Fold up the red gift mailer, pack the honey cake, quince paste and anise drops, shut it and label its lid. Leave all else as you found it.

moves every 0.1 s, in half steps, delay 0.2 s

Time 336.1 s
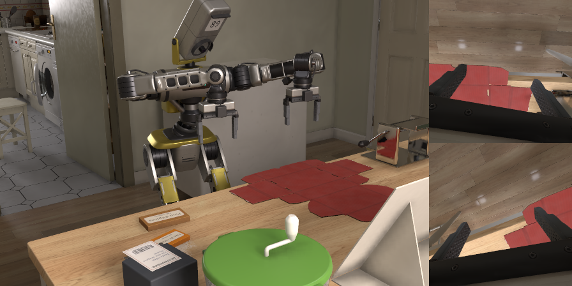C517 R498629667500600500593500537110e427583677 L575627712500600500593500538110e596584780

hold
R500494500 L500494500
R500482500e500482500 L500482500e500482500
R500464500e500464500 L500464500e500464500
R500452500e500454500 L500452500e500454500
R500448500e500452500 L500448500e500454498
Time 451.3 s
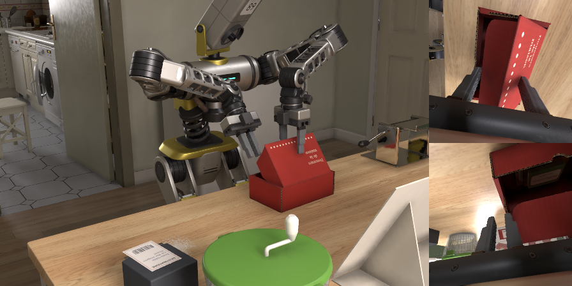C517 R523624609534579449583500556016e444556600 L554626626502600496555496417064e593550684

R441484439488476514504e398512525 L498522502486500490497
R441486443486472516500e404518529 L500528502484500488496
R443488442486470518505 L500530502484500488500
R445490438486470518500e418544533 L500532502486500490500
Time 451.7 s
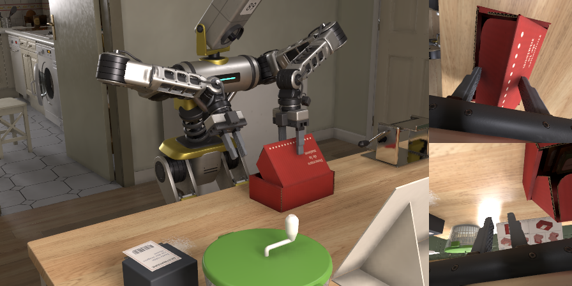C517 R510620595535578449575509565025e421559605 L554628626507599489555487417061e592547684

R445492434484470518500 L500532502
R447494430484470518500 L498530506502500500500
R451494430484470518504 L494530510508500504500
R451494430484470518500 L490530518518500512503
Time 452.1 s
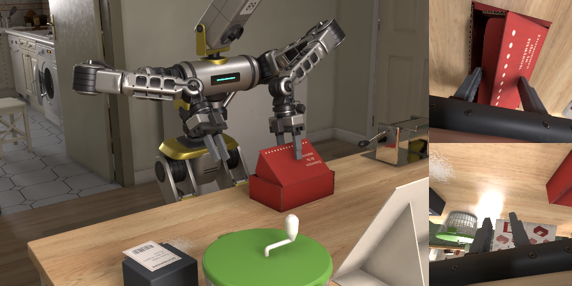C517 R498618582537578449557525579030e405568613 L554634626512597481554477419061e591547683

R449496428484470518500 L486526522524500516515
R449496428486470518500 L486526522524500516500
R451494430486470518504 L486526520520500512513
R451494430484470518500 L492526514512500508500
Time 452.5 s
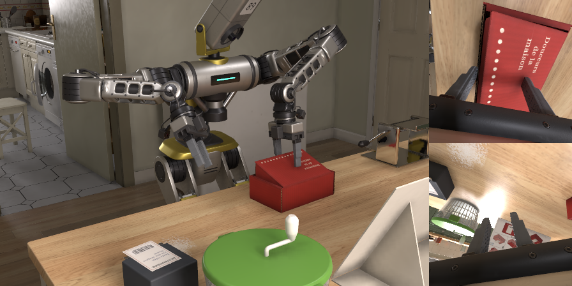C517 R487617566538577449534540585034e398574619 L551639630504600493555491417076e593553681

R451496428484470518500 L496528506
R451496428484470518500 L498520504
R449496430484470518504
R449496428484470518500
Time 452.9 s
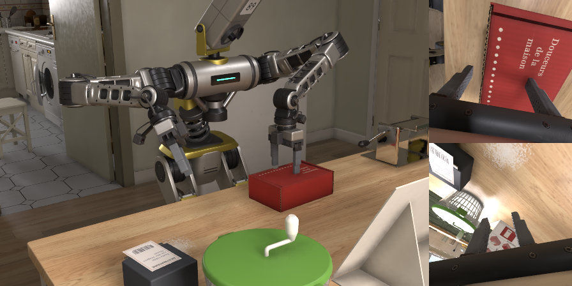C517 R477616551540577449508552585038e396576620 L550643632501600498556498417090e593556680

R451496428484470518500 L498514506
R453496428486470518500
R451496430486470520504
R449494430484470518500
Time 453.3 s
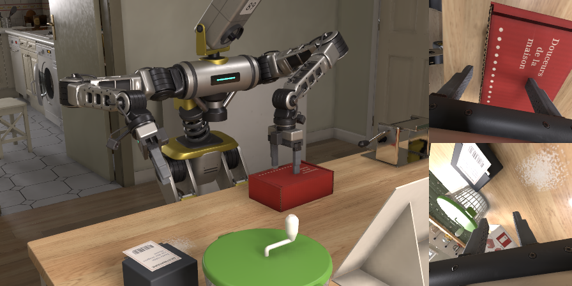C517 R466615536541576450482560578042e398575618 L550643632501600497556497417090e593556680

R451496430484472518500
R455496434486474516500
R464498444488476514504
R478498466492486510500
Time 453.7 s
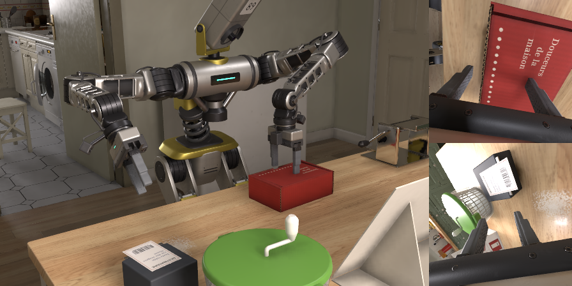C517 R455614521542577451458564565046e404573613 L550643632502600497556497417090e593556680

hold
hold
hold
hold
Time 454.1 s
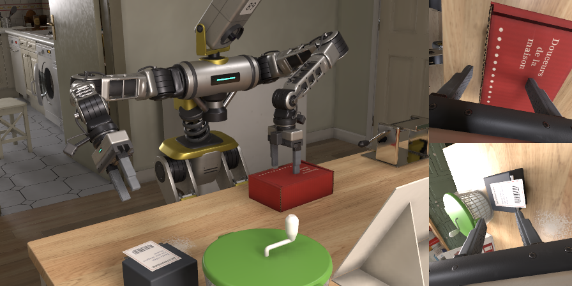C517 R451613515542577452450564558050e407572611 L550643632501600497556497417090e593556680

hold
hold
R498502498
hold
hold
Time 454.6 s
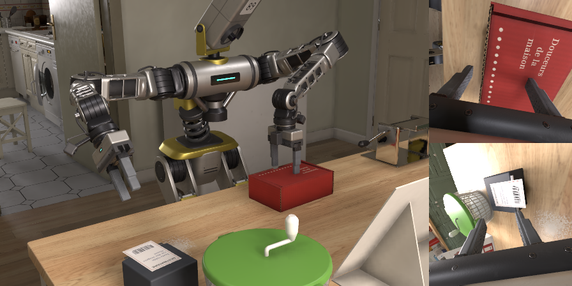C517 R451613515542577451450564558050e407572611 L550643632501600497556497417090e593556680

hold
R500526500494500494500
R496552502486500488497
R492572502482500484500
R494576502480498482500
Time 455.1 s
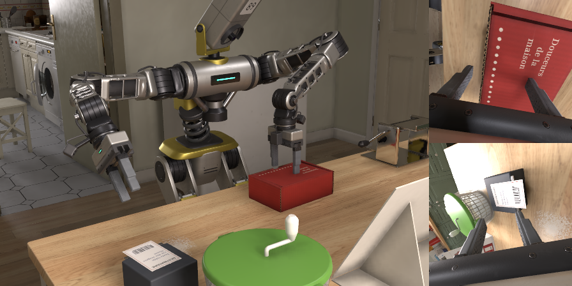C517 R451617515544574449451567556050e404575613 L550643632501600497556497417090e593556680

R498572500482500482497
R500560494484500486495
R508542488
R514530482
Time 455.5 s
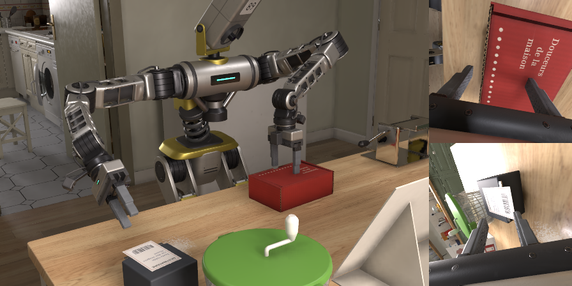C517 R450633515552560440461580546042e401582615 L550643632502600497556497417090e593556680

R518524480
R518524480500500500500
R520520478
R518518480e524522486
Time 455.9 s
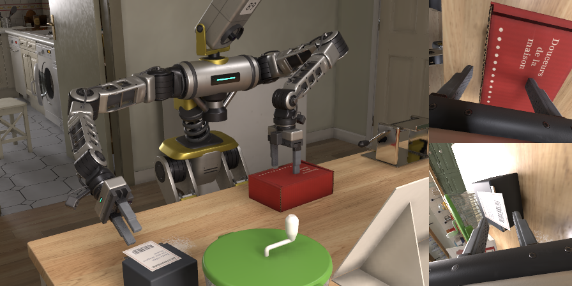C517 R453639512554558439462582543042e406585611 L550643632501600497555497417090e593556680

R512508488e512518494
R504498496500502500479
R500490498
R500490498
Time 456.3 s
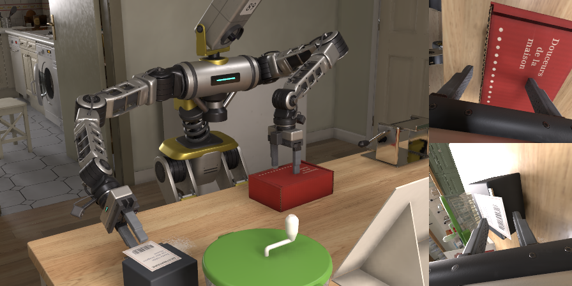C517 R455642508554558438462582543040e409588609 L550643632502600497556497417090e593556681

hold
hold
R500500500
R500500500500500500479
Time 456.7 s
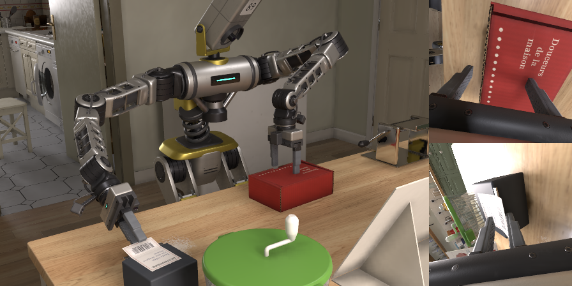C517 R456640508553558438462582543021e409587609 L550643632501600497556497417090e593556681

hold
hold
hold
hold
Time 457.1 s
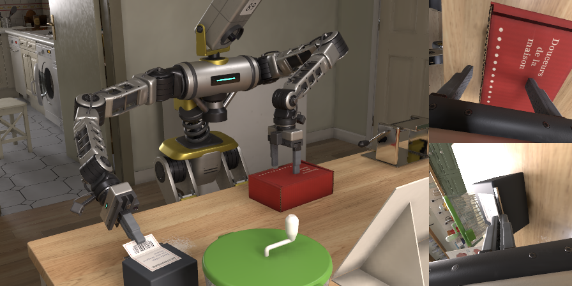C517 R456639508553557437463582543000e409587609 L550643632501600497555497417090e593556681

hold
R492486508 L498508504e498502496
R488464516 L498502504
R490446522 L498498504
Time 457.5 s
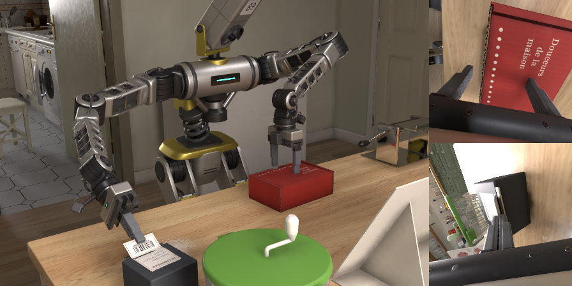C517 R456639508554557437463582543000e408587610 L550643632501600497556497417090e593555680

R504434520 L498492504
R520422526 L500488500
R532414536 L502486500
R548430554502500500500 L502486500
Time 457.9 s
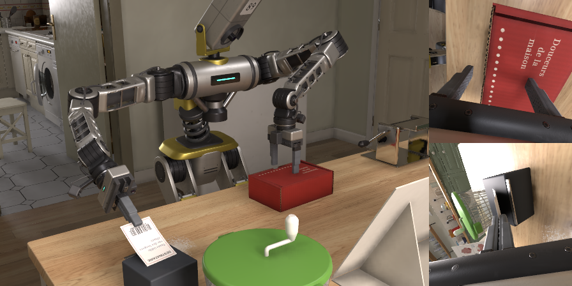C517 R455626513553557438462582543000e402581615 L550642632500600500555500417089e593555681

R559456569502502502500 L506484500
R565480579502504502500 L528478504496500506500
R569494583502506502500 L554470508492500510485
R571498585504506502500 L574460509490500514500
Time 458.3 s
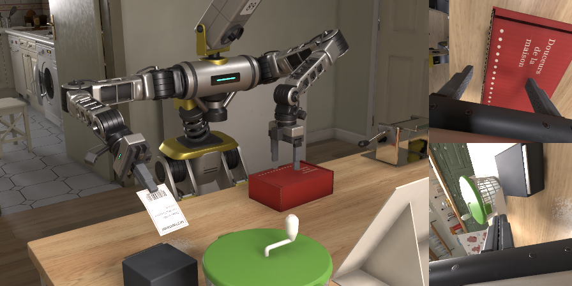C517 R466613525552559438462581544000e396579620 L551638632499600499555500417089e596554684

R569498583504504500500 L582454511490500516466e555502586
R567500583504504500500 L586452513490500516500e549504588
R569500585504504502500 L584454511490500516480e541512582
R571500585502504502500 L574458509490500514500e531514568
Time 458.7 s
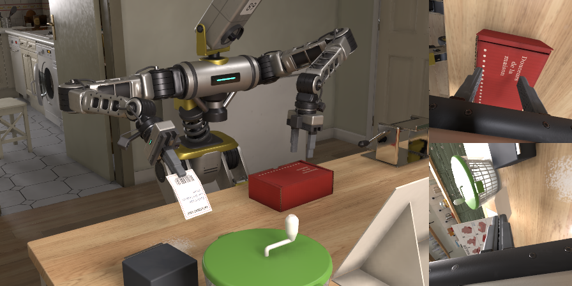C517 R481613544549561437463580548000e396579620 L567629635488599492556500417054e608554702

R569500583502506502500 L560468507492500510487
R569500583504506502500 L534482504496500506500
R569502585504504502500
R569504583504504502500e564480453 L500500500
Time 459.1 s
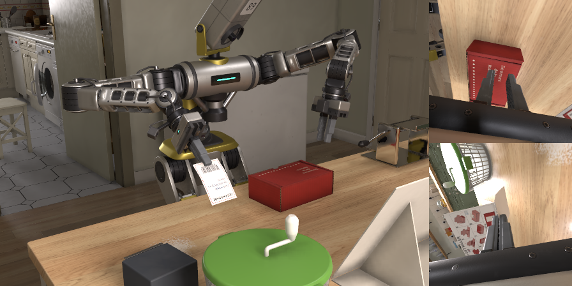C517 R496612562545562436463578550000e403578614 L582621637479597485556500417021e613557714

R569504583504504500500
R571504583500504500500
R573506581498502498500
R575510579498500498500
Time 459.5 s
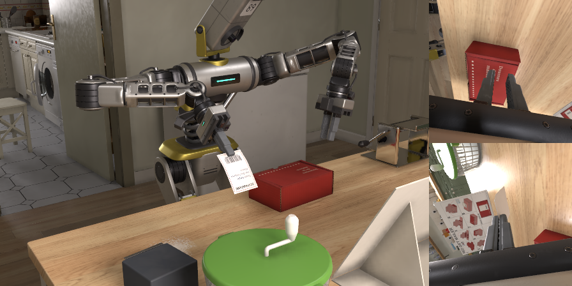C517 R511613581543564436464577553000e419574603 L582621637478597486555500417021e613558714

R575510579498500498500
R575512579496500498500
R575512579496498496500
R575512579496498496500e636502507
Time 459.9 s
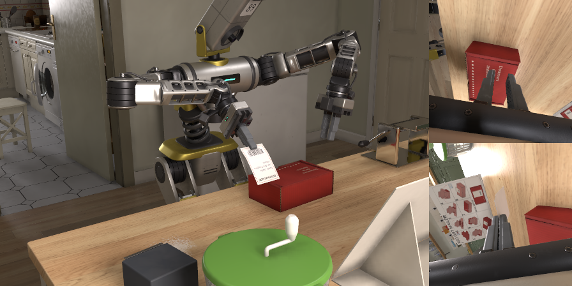C517 R527615598543562434466579551000e446573596 L582621637479597486555500417021e613558714

R573512577e634504521
R565512569498500498500e614506527
R552510556498500498500e588510527
R530504532
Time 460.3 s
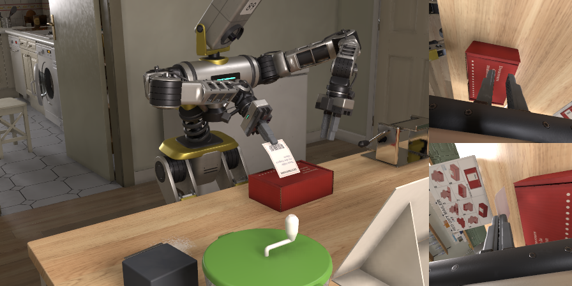C517 R543617615544559433467581549000e474574600 L582621637479597486555500417021e613557713

hold
hold
hold
hold
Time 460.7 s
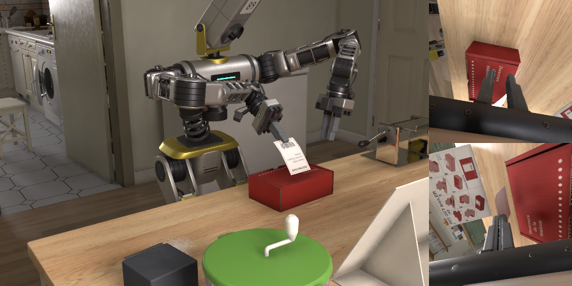C517 R548618621545558432468581548000e480575602 L582621637479597486555500417021e613557713

hold
R494512506498496500500
R490524512498492500500
R492532510500494500500
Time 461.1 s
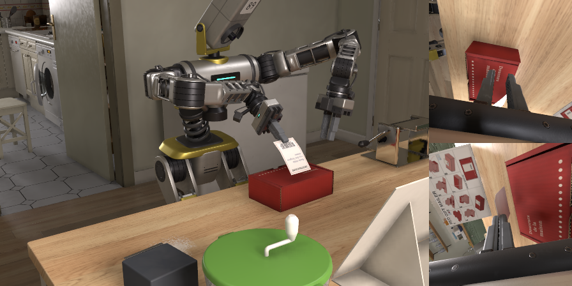C517 R548619621546558432467582547000e480575602 L582621637478597486555500417021e613557713

R496534504
R496534506
R494532508 L496502498
R492532510 L480510482
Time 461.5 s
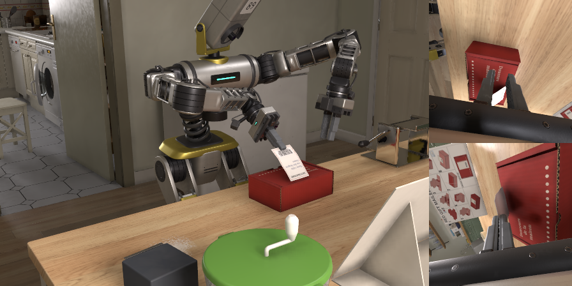C517 R547626623547558433466582546000e480579602 L582621637478597486555500417021e613557713

R492532510 L460520466500498500500
R492534510 L444528452
R492532512 L434530445500496500500e469502426
R492532512 L429532441e461502422
